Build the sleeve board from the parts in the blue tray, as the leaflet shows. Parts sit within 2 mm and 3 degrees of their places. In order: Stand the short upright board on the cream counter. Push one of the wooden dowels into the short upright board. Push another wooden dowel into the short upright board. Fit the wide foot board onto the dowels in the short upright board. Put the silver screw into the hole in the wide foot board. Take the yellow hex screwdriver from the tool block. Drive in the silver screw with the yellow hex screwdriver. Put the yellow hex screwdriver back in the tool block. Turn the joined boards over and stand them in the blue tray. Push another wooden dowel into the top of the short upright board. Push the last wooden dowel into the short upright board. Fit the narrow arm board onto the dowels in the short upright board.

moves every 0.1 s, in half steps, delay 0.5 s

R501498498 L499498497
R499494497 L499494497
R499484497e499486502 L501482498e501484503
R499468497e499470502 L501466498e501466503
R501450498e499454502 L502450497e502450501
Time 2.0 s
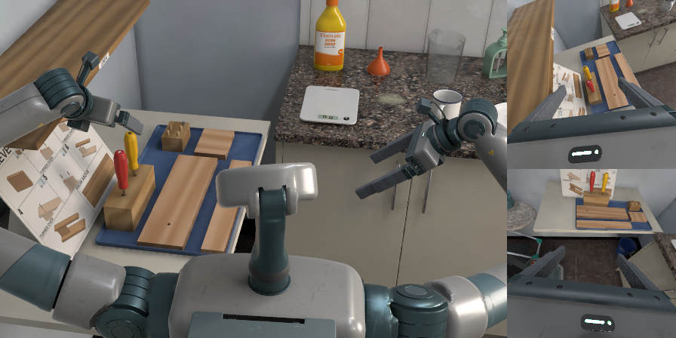C534 R559726571430566526534500594128e653745522 L422701586514566574596510472128e349682487

R502436497e497442505 L500436496e504440500
R500436496e497442505 L500436496e503440499
R499440497e498444503 L499440497e502440501
R499442497e499444502 L499442497e502440501
R501440498e499444502 L501440498e502440501
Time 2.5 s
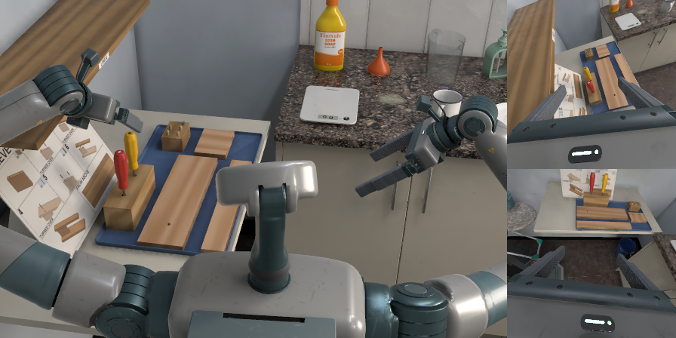C534 R559724571430566526534500594128e653743522 L422699586514566573596510472128e349680487

R501442498e499446502 L501442498e502442501
R501444498e499448502 L501444498e501444503
R499446497e499448502 L499446497e501446503
R499446497e500448500 L499448497e501446503
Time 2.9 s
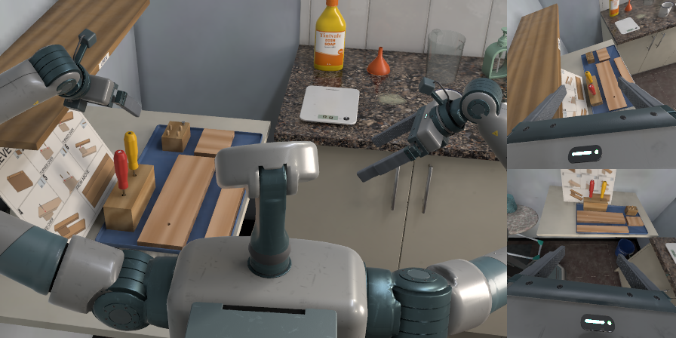C534 R559714570430566526534500594128e653733523 L422689586514566573596510472128e349671487

R499452497e501452498 L499452497e498450503
R501464498e501462494 L500464496e498458503
hold
hold
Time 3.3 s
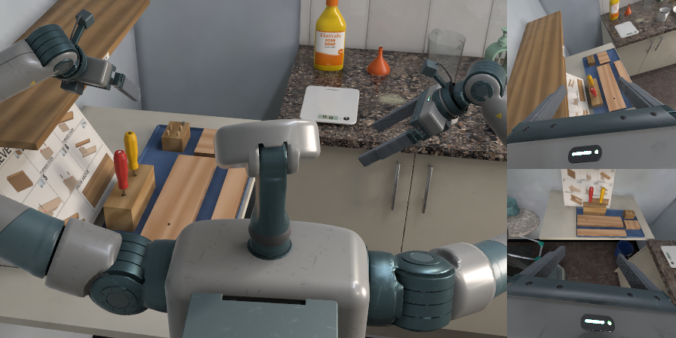C534 R559705571430566526534500594128e653724523 L422680586514566573596510472128e349661486

L501496498
R499496497
hold
hold
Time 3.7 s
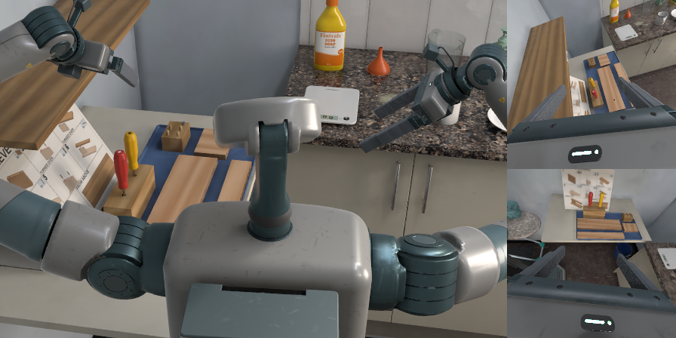C534 R559697571430566526534500594128e653716522 L422672586514566573596510472128e349653487

hold
B500498502
B500494508
B501488516
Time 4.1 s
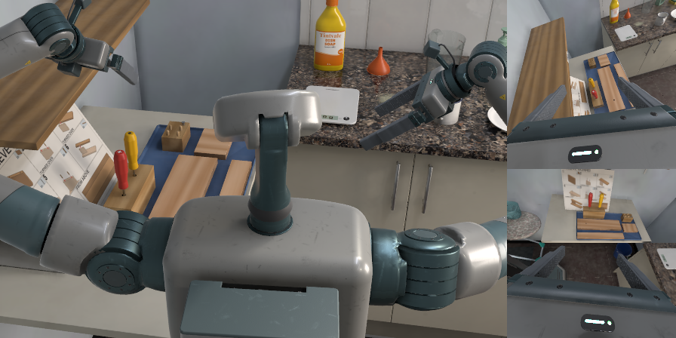C534 R559696571430566526534500594128e653715522 L422672586514566573596510472128e349652487

B502483523
B502477529
B503472536
B504467543
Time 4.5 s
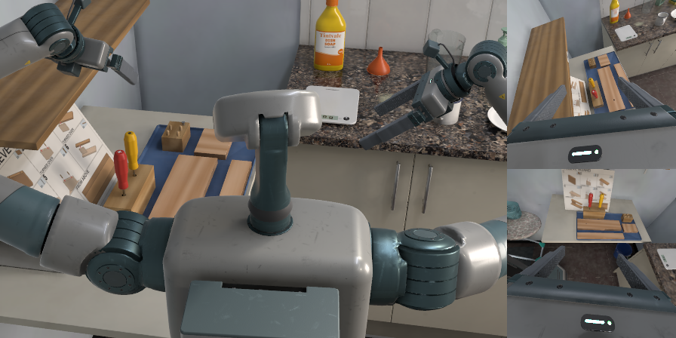C534 R558696571430566526534500594128e654715522 L422672586514566573596510473128e349652486

B504462549
B505458555
L504496498 B506454561
B507450566
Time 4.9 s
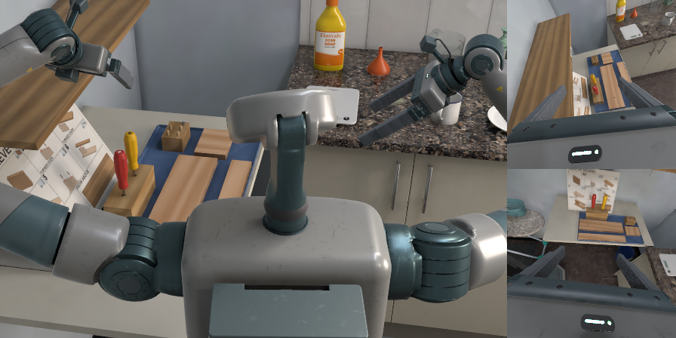C534 R557696575428566520527500596128e656715532 L420672579509566574598510480128e354652476

B507447570
B508445573
B508442576
B508440579
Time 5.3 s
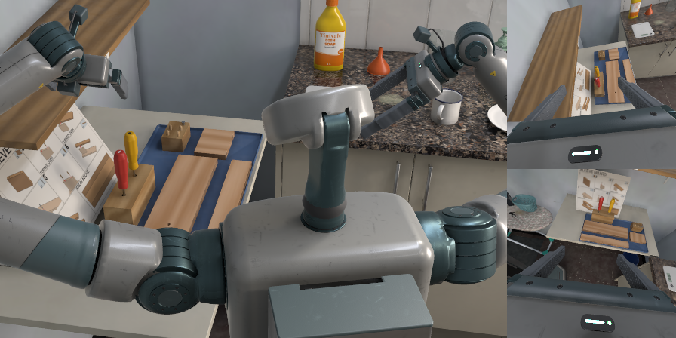C534 R555696583426566509511500599128e658715554 L419671566497566575599510496128e368652455

B509438582
B509437583
B509437583
B509437583
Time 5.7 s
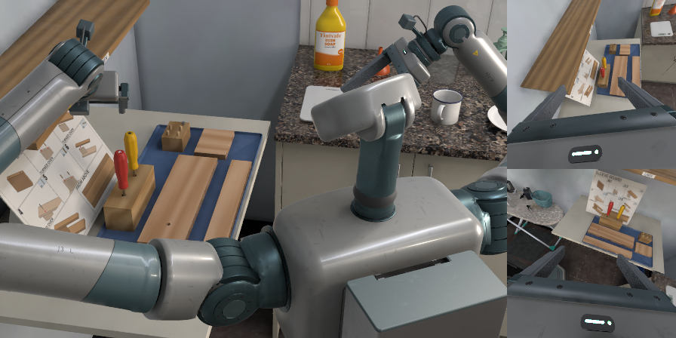C534 R549696593425566492490500599128e656715586 L420671547481566572598510517128e394652429

B510437583
B509438582
B509440580
B508441577
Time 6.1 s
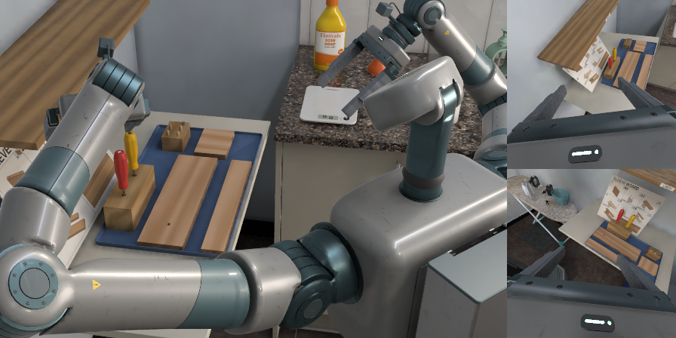C534 R541696602430566474465500594128e646715623 L426671526463566565591510541128e430652405

B508444574
B507447571
B507450566
B506453561
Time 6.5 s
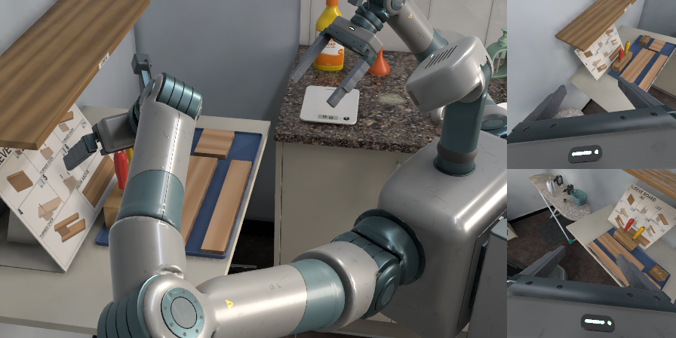C534 R529696610438566457443500582128e626715656 L438671508448566554578510562128e471652391

B505457556
B504462551
B504467545
R502498497 B503471538
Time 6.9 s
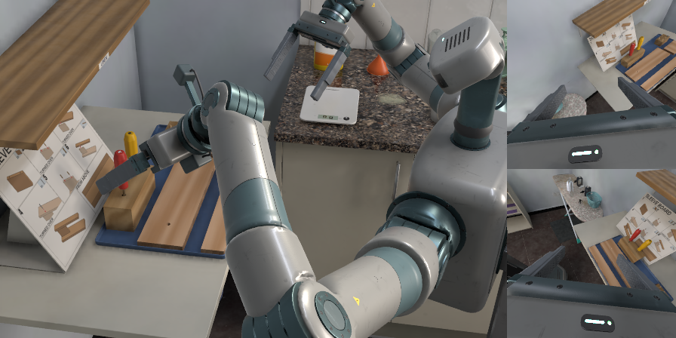C534 R518696614449566445426500567128e602715680 L452671494438566541562510578128e511652387

B502476531
B502482524
B501487517
B500493510
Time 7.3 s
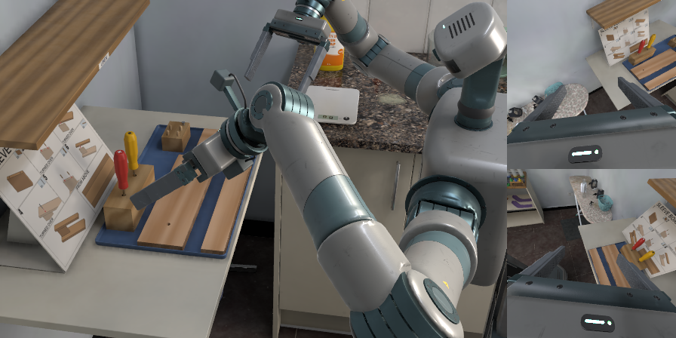C534 R509696616459566437416500554128e580715695 L464671486432566530548510587128e541652391

hold
hold
hold
hold
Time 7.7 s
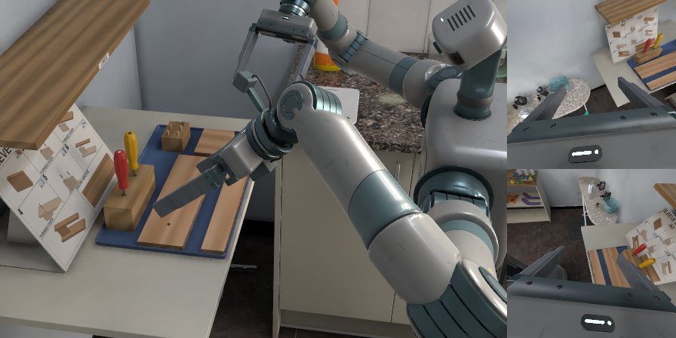C534 R504696616465566434412500547128e566715702 L470671483429566524540510591128e558652395

hold
hold
hold
hold
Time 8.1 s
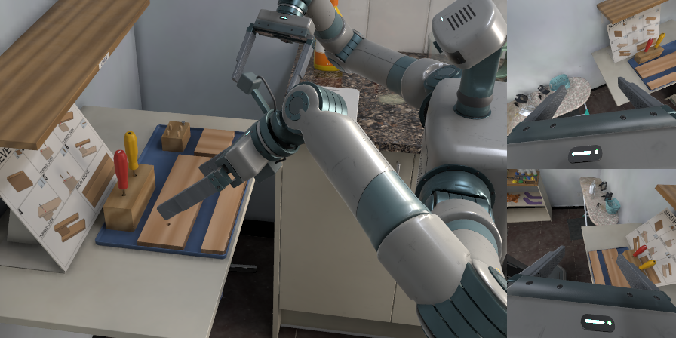C534 R504696615465566433411500546128e564715703 L471671481429566523539510591128e561652396

R494516518501498498500 L504512500508506502500
R486536540503496499500 L508526502516510505500
R475560566504492498500 L512544503526518506500
R467574583505490499492 L514554504533522508500
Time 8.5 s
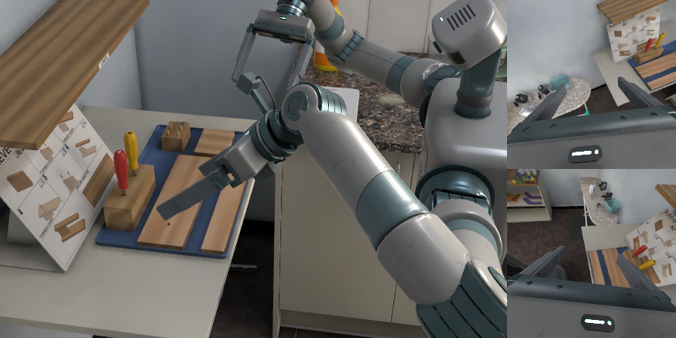C534 R504696615466566433411500546128e564715703 L471671482429566523539510591128e561652396

R461584593506490497500 L517562507538526506500
R458588598508490498487 L516566516538530506500
R459590601509490496500 L515568530536532502500
R460592604509490496495 L516568544532536500487
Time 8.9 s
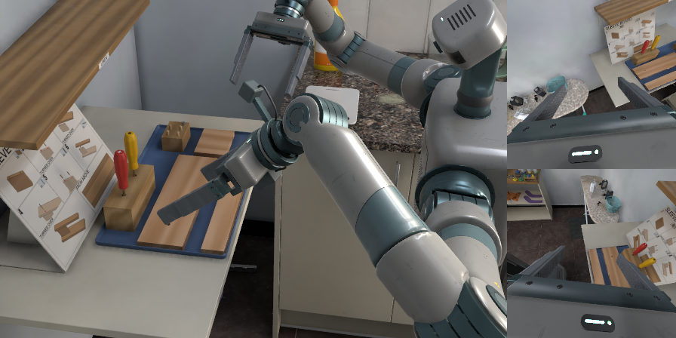C534 R502700619467567433410500544128e565716703 L472674482429564529542506590128e560657394

R460592604509488496500 L515566558527536497500
R460594604508488498500 L513566568522538494463
R461592602508488498500 L511562576518538490500e494514506
R462590600508490498500 L508556581513536487470e493456496
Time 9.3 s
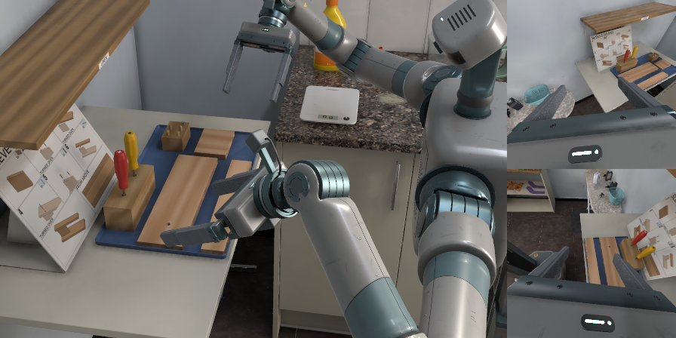C534 R495713634472569433408500539109e571723704 L474684483433553552556490582128e556690387

R466576585508492498500 L507546571507530488500e500402488
R473562570507494500500 L507536560506524490500e511356486
R479548555507494500500 L505528547505518491500e516316493
R482544550e480494495 L503524541502516492489
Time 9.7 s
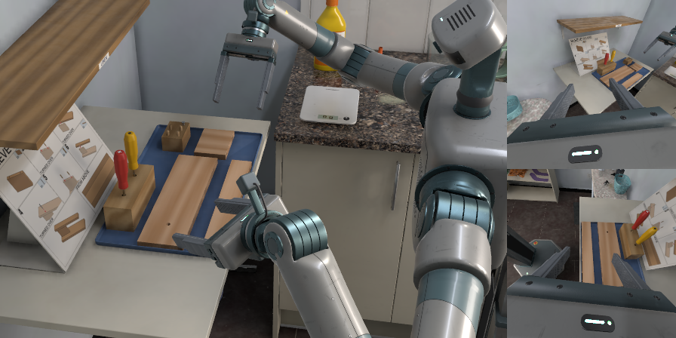C534 R488728651478572435405500532104e573726704 L475695493447544572571477566085e553715390

R480542549505496499500e478490494 L500524544502514492500
R479544551505496499500 L498524550501514491500e458368536
R479544551505494499500 L499526557500516488500e440396543
R480544549 L498526559500518488500e430416547
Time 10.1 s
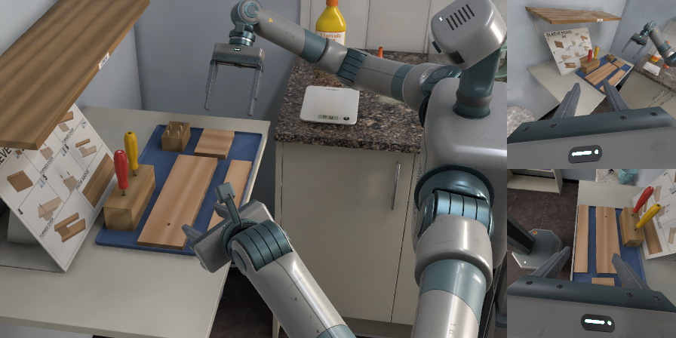C534 R482741664482575436404500527104e571729702 L476703505464544582580469552056e553705388

R478548552504494500500e472482493 L499528569501520487500e414428559
R477554558504494500500e467478490 L500532583500522484500e399432573
R477562563505494499500 L498534598500526481500e380440589
R477570558505494499500 L496540614497528477500
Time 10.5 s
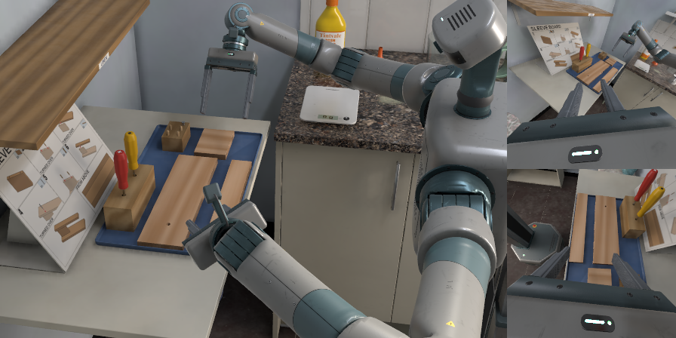C534 R479748672485576437403500524104e568728701 L476708512473544586582464544045e552678390

R480576549505494499500 L496542625498530476500
R487568534 L494544631498528476500
R494556522504498500500 L493542633499526474500
R499532513 L493540633499524474500
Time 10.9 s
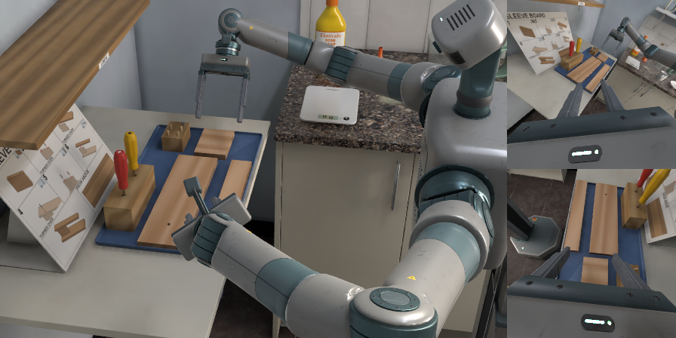C534 R475757681487578438402500520104e563726700 L475713524487546588583457535045e539664399

L492538632501524475500
L489540633502522478500
L487540632503520479500e405538653
R502498497 L490534611503514483500e430522635
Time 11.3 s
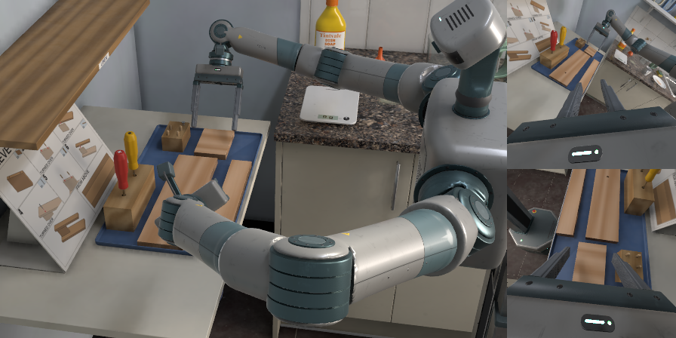C534 R471769689490579439402501517104e556725696 L473720544508548587582446522045e517658417

L496520570e458512591
Le482506543
hold
hold
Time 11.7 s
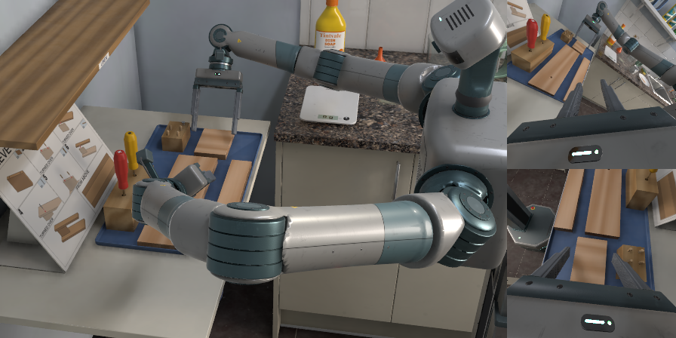C534 R471772691490580440402501517104e555726695 L471727566527546585575435511045e497662439

hold
L499500497500500500500
hold
L501498498
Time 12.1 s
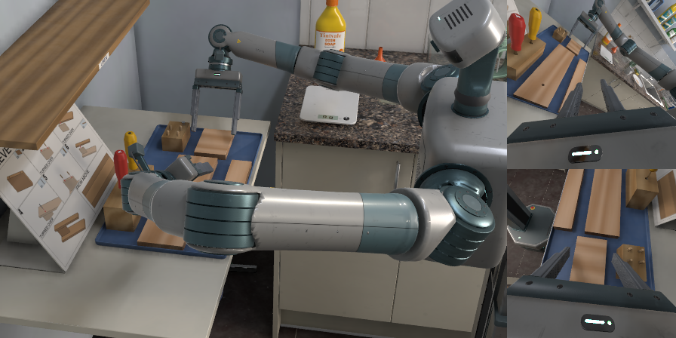C534 R471773691490580440402501517104e556726696 L470731578534543583572431507045e488664456

hold
hold
R502496497
R503494495 L503496495
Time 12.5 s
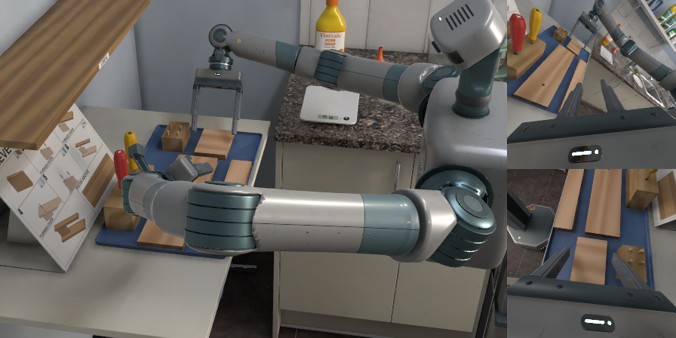C534 R471772691490580440402501517104e556726695 L470731578534543584572431507045e488664456

R504494493
hold
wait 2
L509488477499492502500
L518478455498484503500
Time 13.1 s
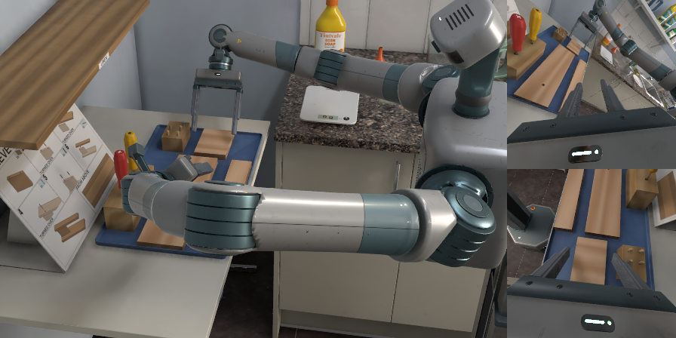C534 R471772691490580440402501517104e556726696 L470730578534543584572431507045e488664456

L526466429498474508500
L532460410497468510500
L538452397496462511500
L538450388494460510500
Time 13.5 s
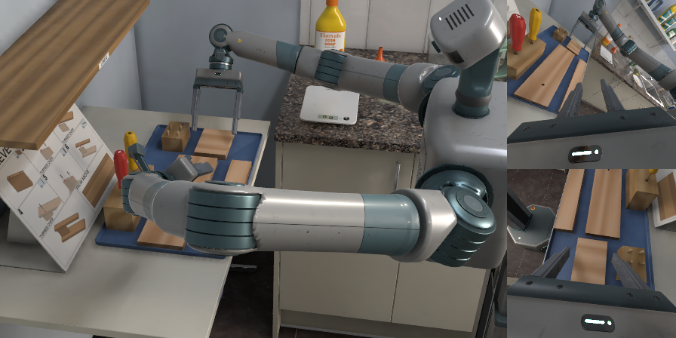C534 R471772690490580440402500517104e556726696 L470730578534543584572431507045e489664456

L539448386494460510500
L538450388494460510500
L538452392494462510500
L536454396495464509500
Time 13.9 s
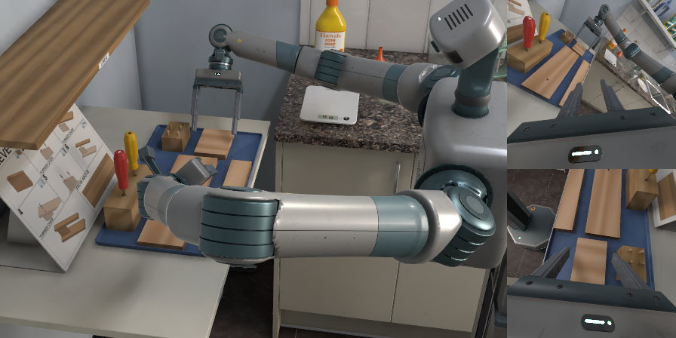C534 R471772690490579440402501517104e556726696 L473726569522545586573433517045e497658443

L534460395497470510500
L530466390502476513500
L525478387507488516500
L520490387513500517500
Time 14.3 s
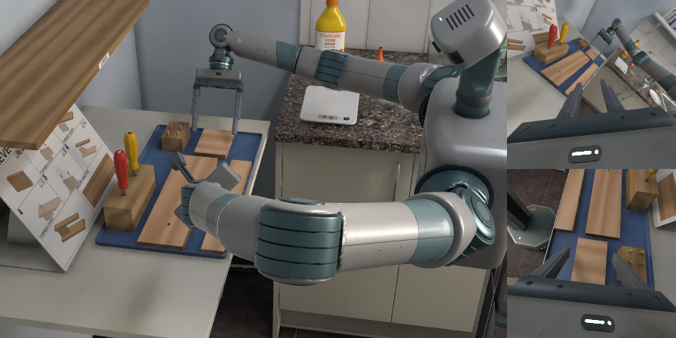C534 R471772690490579440402501517104e556726696 L479718551498549587570439536045e516648423

L516504394519512518500
L514520406524520519500
L514534429528524516500e538668432
L517546456531526511500
